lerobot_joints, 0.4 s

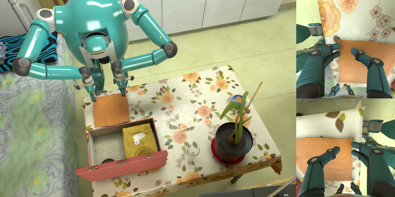R joints 90 41 -105 121 -109 62 102, 308 -82 42, 1 0 -100, -100 0 -1, 28, tips 0 -23 145, 12 22 146, -12 22 146. L joints 66 46 -79 123 63 -83 -88, 309 100 42, 2 0 -100, 100 0 2, 26, tips 0 22 145, 12 -21 147, -12 -21 147. Torso joints 486. Base. Camera 1206 162 1290, -55 6 -84, 18 98 -5
{"right_j1.pos": 90.5, "right_j2.pos": 41.4, "right_j3.pos": -104.7, "right_j4.pos": 120.9, "right_j5.pos": -108.6, "right_j6.pos": 61.7, "right_j7.pos": 102.4, "right_grip.pos": 22, "right_thumb_x.pos": 0.0, "right_thumb_y.pos": -23.0, "right_thumb_z.pos": 145.4, "right_index_x.pos": 11.5, "right_index_y.pos": 21.7, "right_index_z.pos": 146.5, "right_middle_x.pos": -11.5, "right_middle_y.pos": 21.9, "right_middle_z.pos": 146.4, "left_j1.pos": 66.2, "left_j2.pos": 45.6, "left_j3.pos": -79.1, "left_j4.pos": 122.5, "left_j5.pos": 63.5, "left_j6.pos": -82.9, "left_j7.pos": -88.4, "left_grip.pos": 21, "left_thumb_x.pos": 0.0, "left_thumb_y.pos": 22.3, "left_thumb_z.pos": 145.3, "left_index_x.pos": 11.5, "left_index_y.pos": -20.9, "left_index_z.pos": 146.7, "left_middle_x.pos": -11.5, "left_middle_y.pos": -21.0, "left_middle_z.pos": 146.8, "t1.pos": 485.7, "forward.pos": 0.0, "left.pos": 0.0, "turn_left.pos": 0.0}

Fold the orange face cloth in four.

{"right_j1.pos": 88.5, "right_j2.pos": 40.3, "right_j3.pos": -105.5, "right_j4.pos": 119.1, "right_j5.pos": -110.6, "right_j6.pos": 61.0, "right_j7.pos": 102.4, "right_grip.pos": 22, "right_thumb_x.pos": 0.0, "right_thumb_y.pos": -23.5, "right_thumb_z.pos": 145.9, "right_index_x.pos": 11.5, "right_index_y.pos": 22.2, "right_index_z.pos": 146.1, "right_middle_x.pos": -11.5, "right_middle_y.pos": 22.8, "right_middle_z.pos": 146.4, "left_j1.pos": 64.9, "left_j2.pos": 44.4, "left_j3.pos": -80.5, "left_j4.pos": 120.5, "left_j5.pos": 61.3, "left_j6.pos": -81.6, "left_j7.pos": -88.9, "left_grip.pos": 21, "left_thumb_x.pos": 0.0, "left_thumb_y.pos": 22.3, "left_thumb_z.pos": 145.2, "left_index_x.pos": 11.5, "left_index_y.pos": -21.3, "left_index_z.pos": 146.8, "left_middle_x.pos": -11.5, "left_middle_y.pos": -21.4, "left_middle_z.pos": 146.9, "t1.pos": 485.7, "forward.pos": 0.0, "left.pos": 0.1, "turn_left.pos": 0.0}
